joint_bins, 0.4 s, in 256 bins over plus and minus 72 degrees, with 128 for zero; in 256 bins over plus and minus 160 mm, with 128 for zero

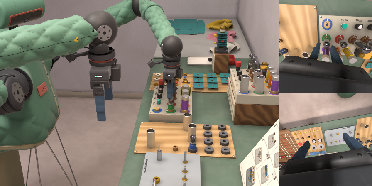R joints 15 118 5 116 124 -96 25, 508 -538 347, 0 0 -100, 0 100 0, 110. L joints 112 32 -105 111 -74 81 -118, 685 24 120, 0 0 -100, 24 97 0, 35. Torso joints 488. Base. Camera 676 -1408 793, -8 90 -42, 100 7 -3

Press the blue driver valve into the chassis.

128 128 128 128 128 128 128 255 127 116 133 116 131 132 115 80 128 128 128 128
